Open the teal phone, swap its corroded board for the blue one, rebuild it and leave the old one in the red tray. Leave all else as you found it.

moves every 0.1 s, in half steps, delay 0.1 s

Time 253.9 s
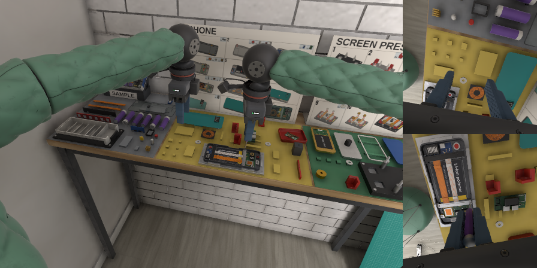C538 R536605383500600500501500600013e645556316 L489600399500600500521500598051e419544292

R502496497501390498500e485520504
R501496498501392498500
R500494497500390500500e482520504
R500496497500394500500
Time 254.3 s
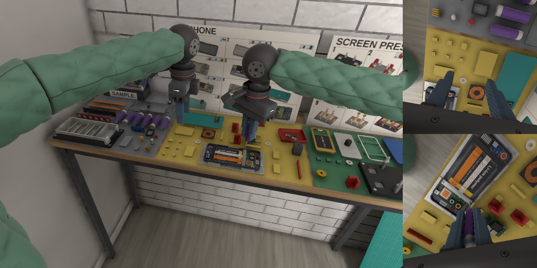C538 R536605383501600500428501570013e644559317 L489600399500600500521500598051e419544292

R502496497502428501500
R502498497500470500500
R504496498500494500500
R500496497
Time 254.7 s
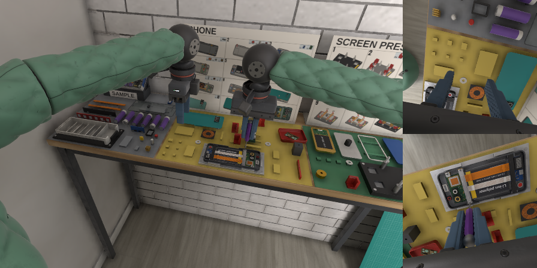C538 R536605383501600500403501524013e644561317 L489600399500600500521500598051e419544292

hold
R501502498500498500500
R504508498500496500500
R502508497500496500500
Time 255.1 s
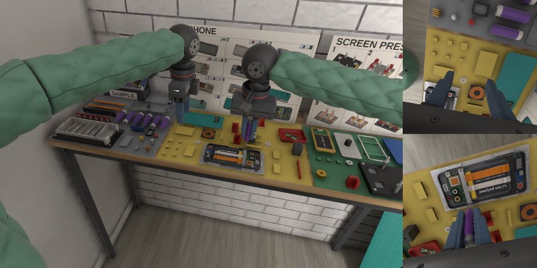C538 R536606383501600500403501523013e644562317 L489600399500600500521500598051e419544292

R501504498
hold
hold
R501496498
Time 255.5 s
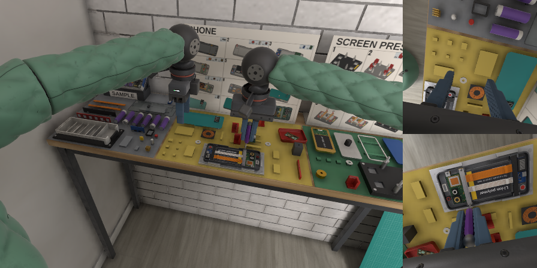C538 R536607383501600500402501521013e644563318 L489600399500600500521500598051e419544292

R500496497
hold
R502496494
R504496495500500503500e492504501
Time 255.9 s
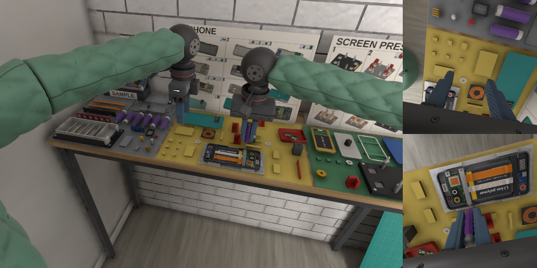C538 R536607383501600500402501521013e644563318 L489600399500600500521500598051e419544292

R504496498
hold
R500496500
hold
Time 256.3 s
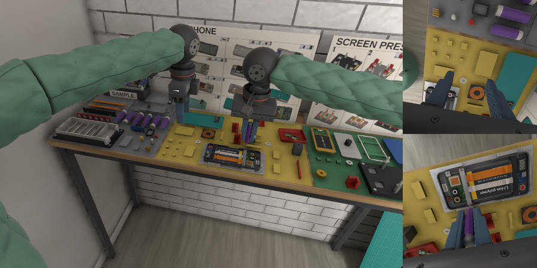C538 R536607383500600500402500521013e645562317 L489600399500600500521500598051e419544292

R500498497
R501500496
R501502496
hold
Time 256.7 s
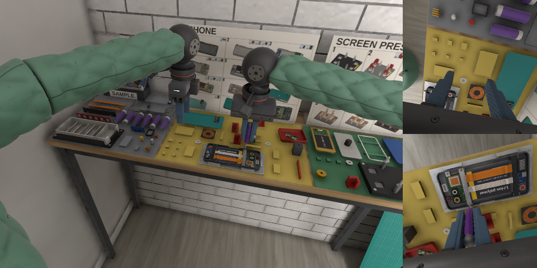C538 R536607383500600500402500521013e645562317 L489600399500600500521500598051e419544292

hold
R501502498500546500500
R501504498500590500500e480506503
R501504498500610500500
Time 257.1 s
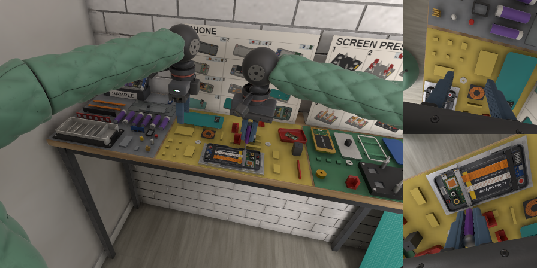C538 R536607383500600500414500551013e645561317 L489600399500600500521500598051e419544292

R502504497500612500500e484498501
R502504497500612500500
R502504497500610500500e482498501
R501504498500610500500
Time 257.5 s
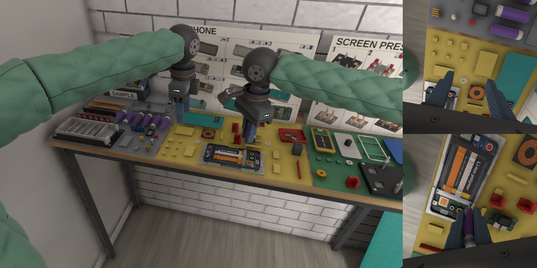C538 R536607383500600500468500595013e645559317 L489600399500600500521500598051e420544292

R501504498500612500500e483496500
R501504498500610500500
R501504496500612500500e486494499
R501504496500612500500
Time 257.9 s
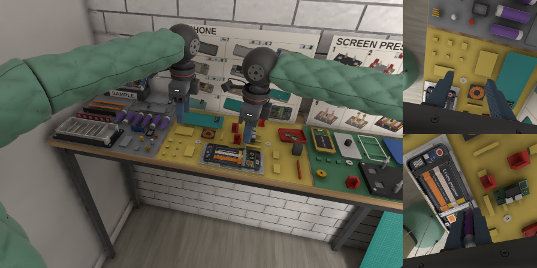C538 R536607383500600500556500583013e644555316 L489600399500600500521500598051e420544292

R500504497500612500500e484494498
R500504497500610500500
R500504497500610500500e484496498
R501504498502612501500e484490498
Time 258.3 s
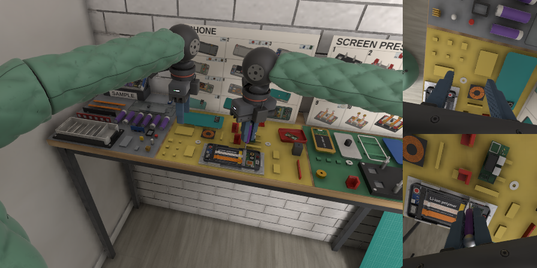C538 R536607383500600500597500525013e644552315 L489600399500600500521500598051e420544292

R501504498502612501500
R501504498500612500500e482492497
R501504498500612500500
R500504497502610501500e480488497
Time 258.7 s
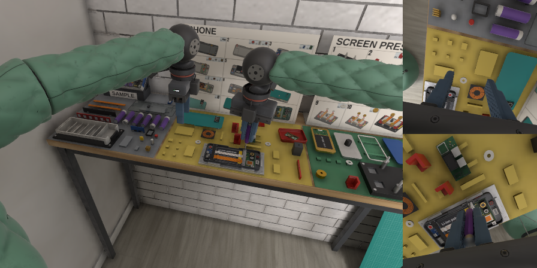C538 R536607383500600500584500445013e643547314 L489600399500600500521500598051e420544292

R500504497502610501500
R501504498502610501500e477488497
R501504498500614500500
R501504498500608500500e476486495
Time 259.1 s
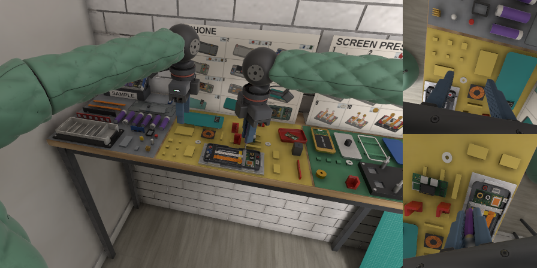C538 R536607383500600500518500402013e642541312 L489600399500600500521500598051e420544292

R501502498502572501500
R501500498
R501494498
R501488498500494500500
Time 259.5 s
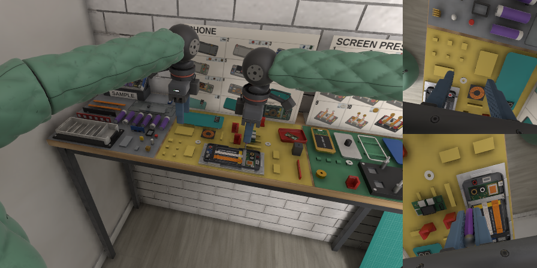C538 R536607383500600500477500403013e640537311 L489600399500600500521500598051e420544292

R500486497502458501500
R501490496502418501500e493534512
R504496495500398500500e492538514
R502496497500396500500
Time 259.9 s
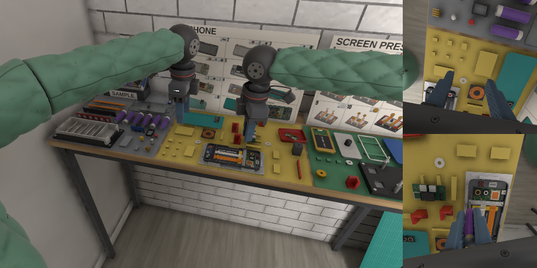C538 R536606383500600500518501402013e641539311 L489600399500600500521500598051e419544292

R502496497500396500500e492542514
R502496497500396500500
R501496498500396500500e489538512
R501496498500396500500
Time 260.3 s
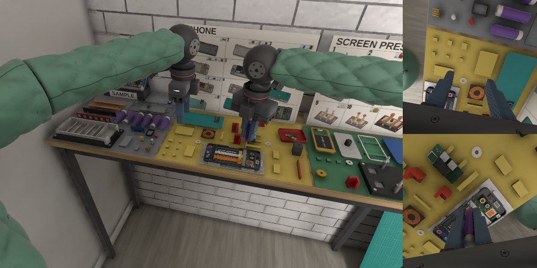C538 R536606383499600500587501451013e644546314 L489600399500600500521500598051e419544292

R501496496500394500500e487536510
R502496497500394500500
R502496497500396500500e487530508
R502498497500396500500
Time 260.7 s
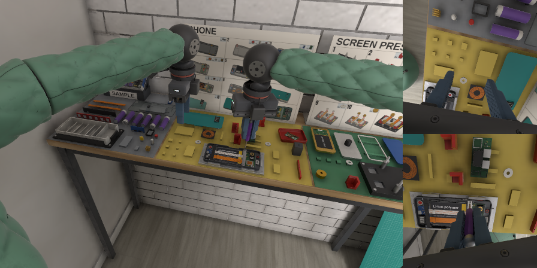C538 R536605383499600499599501517013e644550315 L489600399500600500521500598051e419544292

R500494497501394498500e482530507
R500496497500394500500e482528507
R501496498500396500500
R502496497500402500500e485528506
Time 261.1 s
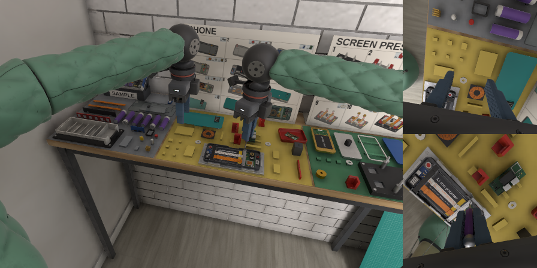C538 R536605383500600499558501582013e644554316 L489600399500600500521500598051e419544292

R502496497502438501500
R502496497502476501500
hold
hold
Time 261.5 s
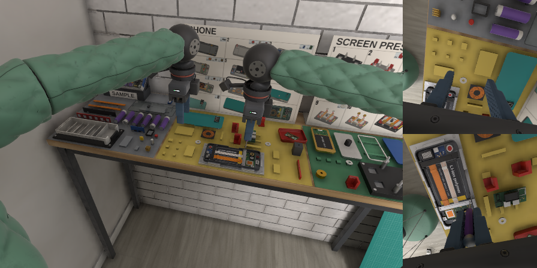C538 R536605383500600500523500597013e645556316 L489600399500600500521500598051e419544292

R501504498500486500500
R501510498500474500500
R501508498500482500500
R501502498
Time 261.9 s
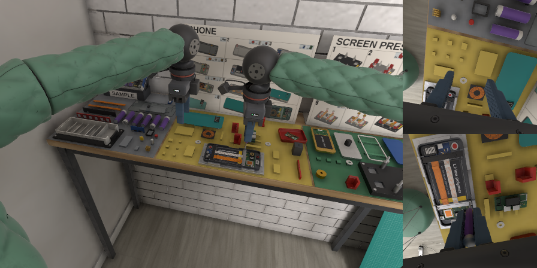C538 R536607383500600500512500599013e645558317 L489600399500600500521500598051e419544292

R501498498500498500500
R501496498
hold
R500496497
hold
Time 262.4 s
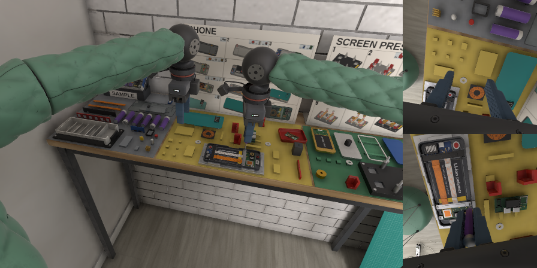C538 R536607383500600499511501599013e644558317 L489600399500600500521500598051e419544292

R501496496
R504496495
R504496498
hold
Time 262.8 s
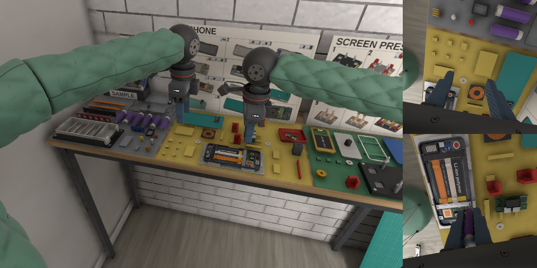C538 R536607383500600499511501599013e645558317 L489600399500600500521500598051e419544292

R500496500
R500498497
hold
R501500496
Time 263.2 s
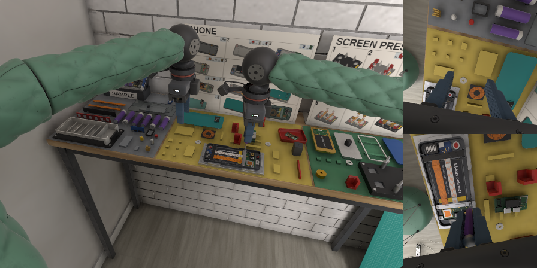C538 R536607383500600499511501599013e644558317 L489600399500600500521500598051e419544292

R501502498e480506503
hold
hold
R501504498500530500500
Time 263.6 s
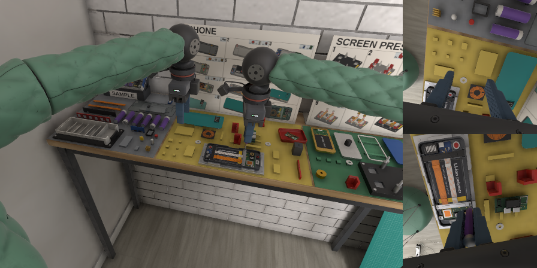C538 R536607383500600499511501599013e644557317 L489600399500600500521500598051e419544292

R502504497502558501500
R502504497502570501500e486502502
R501504498500566500500
R500504497500540500500
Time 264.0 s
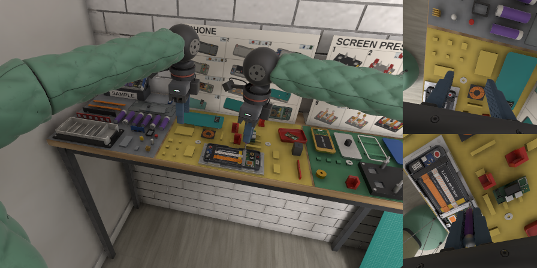C538 R536607383499600500549501587013e645556316 L489600399500600500521500598051e420544292

hold
R501504498500504500500
hold
hold
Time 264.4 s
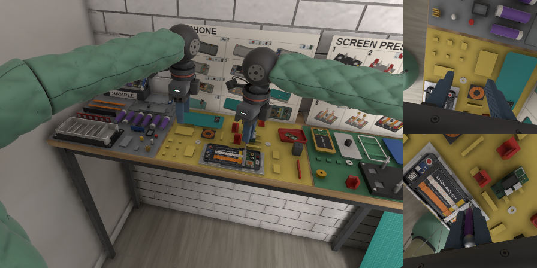C538 R536607383500600499559500581013e644556316 L489600399500600500521500598051e420544292

R501502498502488501500
R501500498502478501500
R501494498500484500500
R502486497
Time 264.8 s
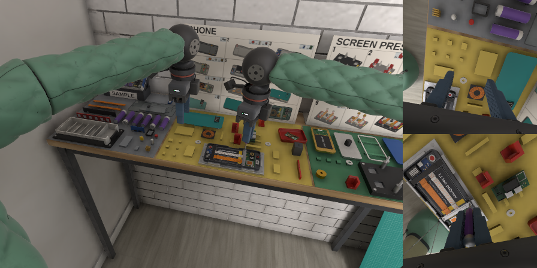C538 R536607383500600499551500586013e644556316 L489600399500600500521500598051e420544292

R512472497502496501500
R528464499502492501500e510490497 L505494496
R557464501500488500500e531490496 L517500500
R584470501500484500500e552498497 L535508504
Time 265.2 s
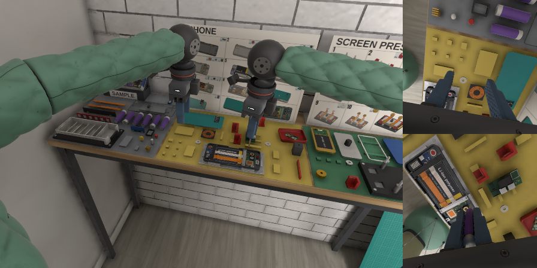C538 R542601383500600500546500589013e650553315 L490600399500600500521500598051e420544293

R603482503499482502500e575510494 L557520511
R606494503500480500500e573512493 L575526514
R608498504498476499500e572518492 L581536516
R602500502498474499500e567520491 L573540513
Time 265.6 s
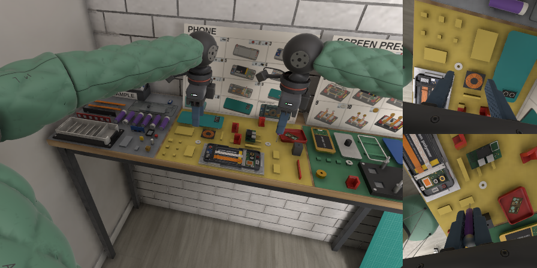C538 R561600384500600500534500594013e664552313 L502605402500600500521500598051e426542298

R577502501500482500500e548518493 L545538507e539492537
R551502499500490500500 L520532500e530486523
R522500497 L504514498e519492515
R507498498501498498500 Le515500514
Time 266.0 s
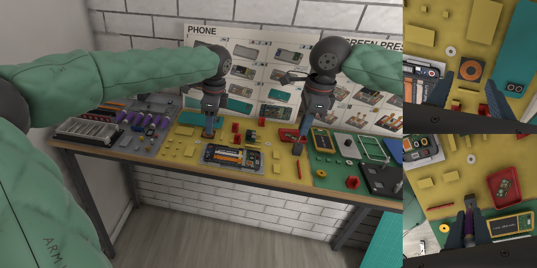C538 R576601384500600499523501597013e679554310 L510614403500600500521500598051e433538304

L501498498
hold
hold
hold
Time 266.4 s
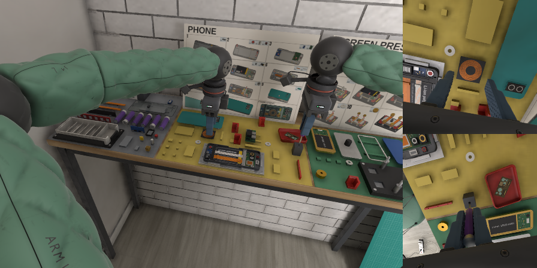C538 R576601384501600500522500598013e679554310 L511614403500600500521500598051e433538304

R501498496
R501502496
R501504498
R501506498
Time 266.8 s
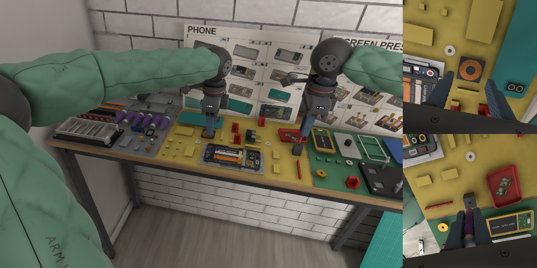C538 R576602384501600500522500598013e679555310 L511614403500600500521500598051e433538304

R501506498
R502508497
R502508497
R502508497
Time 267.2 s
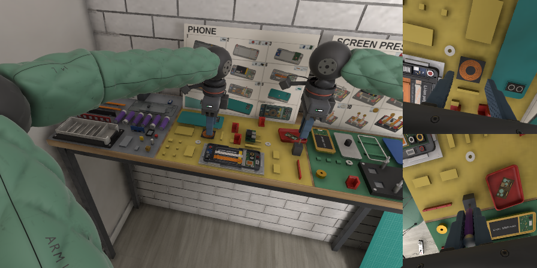C538 R576604384500600500522500598013e679556310 L511614403500600500521500598051e433538304

R501508498
R501508498
R501510498
R502508497
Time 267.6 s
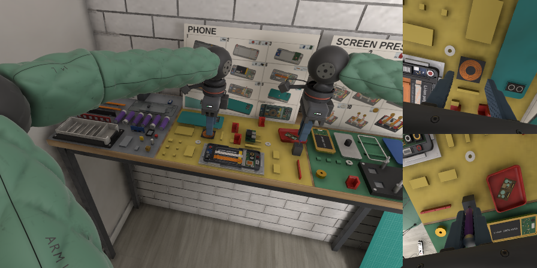C538 R576606384500600500522500598013e679557310 L511614403500600500521500598051e433538304

R502508497
R501508498
R500508497
R500506497
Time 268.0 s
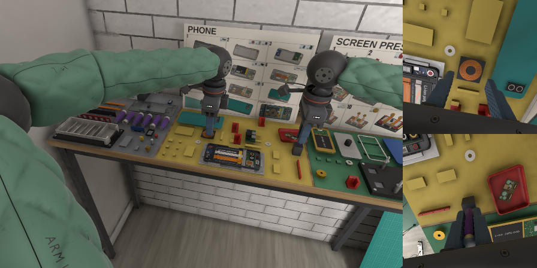C538 R576609384500600500522500598013e679559311 L511614403500600500521500598051e433538304

R502502497
hold
hold
hold
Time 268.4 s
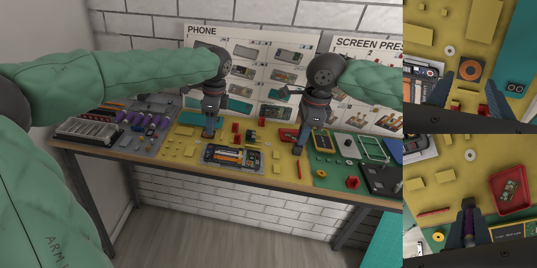C538 R576610384500600500522500598013e680560311 L511614403500600500521500598051e433538304

R500498497500500500521
hold
hold
hold
hold
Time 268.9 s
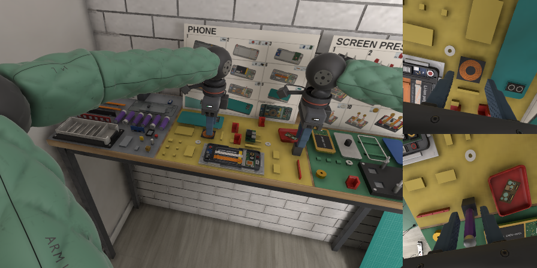C538 R576610384501600500522500598034e679560311 L511614403500600500521500598051e433538304

hold
R496494499
R482490501e471502508
R467480497e460496510
R454466488e452492511
R460454467500500500516e466486505
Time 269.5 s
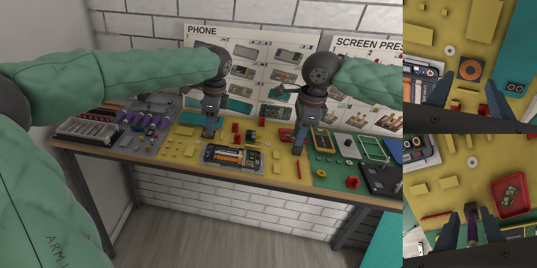C538 R572608385500600500522500598034e676558312 L511614403500600500521500598051e433538304

R476446442e492480497
R495446431e512478491
R497444428e513478490
R496454439e505484494
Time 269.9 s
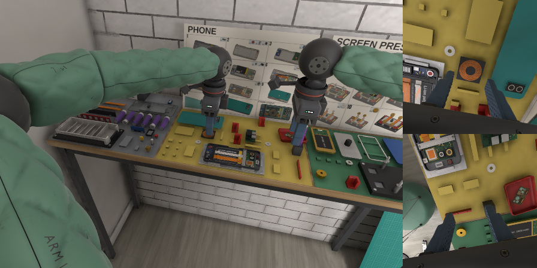C538 R566598375501600500522500598050e675552310 L511614403500600500521500598051e433538304

R497468458
R499480474
hold
R502496494
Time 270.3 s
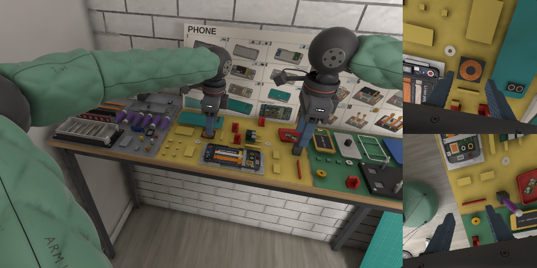C538 R565591365501600500522500598050e678548308 L510614403500600500521500598051e433538304

hold
hold
L501506496
L501518496
L501524498
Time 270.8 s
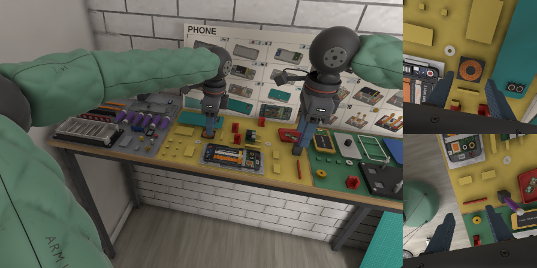C538 R565591365501600500522500598050e678548308 L511615403500600500521500598051e433538305

L501522498
L502514497
L501504496
hold
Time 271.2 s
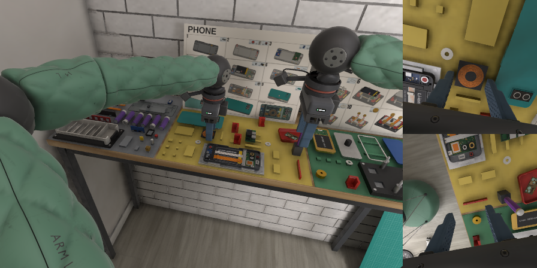C538 R565591365501600499522500598050e678548308 L511620403500600500521500598051e433540305

hold
L501496498500500500496
R501496498
hold
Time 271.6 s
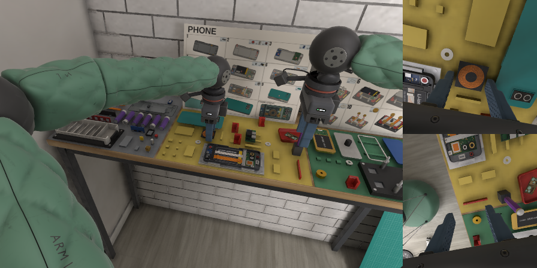C538 R565591365501600500522500598050e678548308 L510620403500600500521500598048e433540305

L502496497500500500496
hold
L501496498500500500496
hold
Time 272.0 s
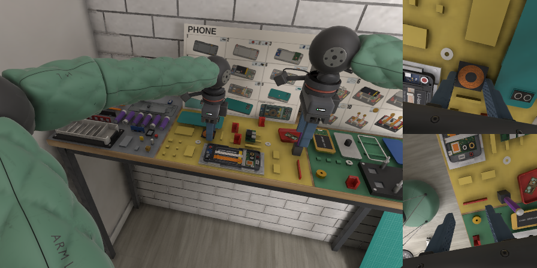C538 R565591365501600500522500598050e678548308 L511620403500600500521500598044e433540305

hold
L501492496
L503480492
L508466486
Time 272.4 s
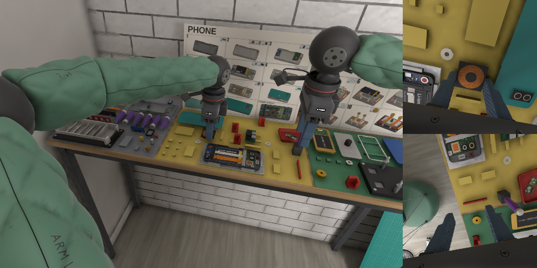C538 R565591365501600499522500598050e678548308 L511620403500600499521501598043e433540305

L518460466
L529462442
L538474426
L544488415500500500500
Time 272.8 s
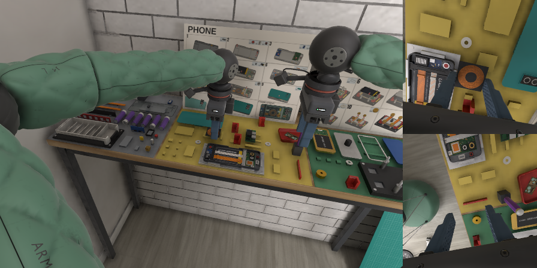C538 R565591365501600500522500598050e678548308 L515613395500600500521500598043e431537302

L545498414e490504493
L541504423
L529512445
L517518468
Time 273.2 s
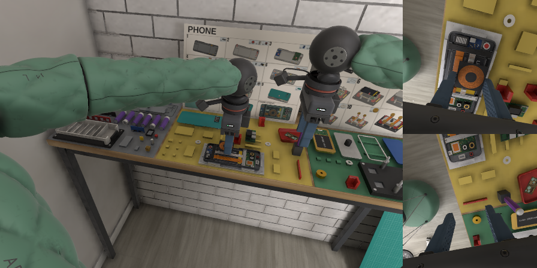C538 R565591365501600500522500598050e678548308 L523613378500600500521500598043e428536298

L508514483
hold
hold
L501496498
hold
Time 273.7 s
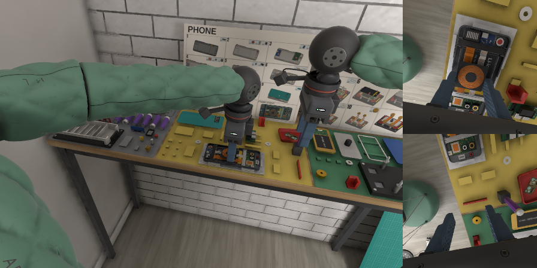C538 R565591365501600500522500598050e678548308 L525616375500600500521500598043e427536297

L501500498
L501504498
L501506498
L501506498
hold
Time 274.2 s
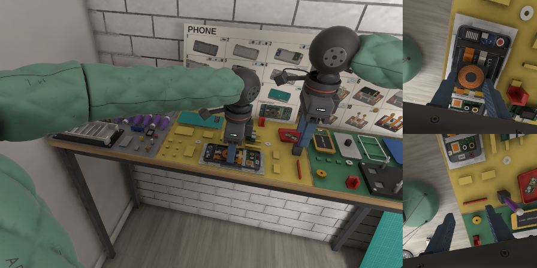C538 R565591365501600500522500598050e678548308 L525617375500600500521500598043e428537298

L502500497
L502500497
L500500497500500500510
L500498497500500500506
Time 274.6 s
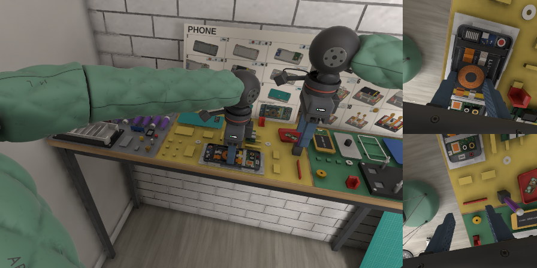C538 R565591365501600500522500598050e678548308 L525618375500600500521500598043e428537298

hold
hold
hold
hold
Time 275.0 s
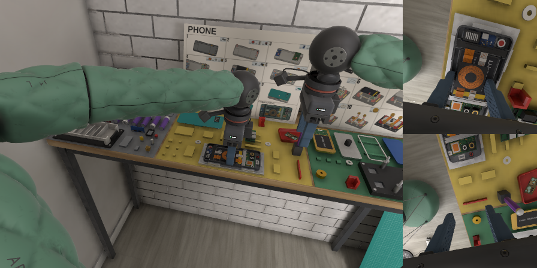C538 R565591365501600500522500598050e678548308 L524618375500600500521500598049e428537298

hold
L502490497
L501486498
L496486499
L490488500
hold
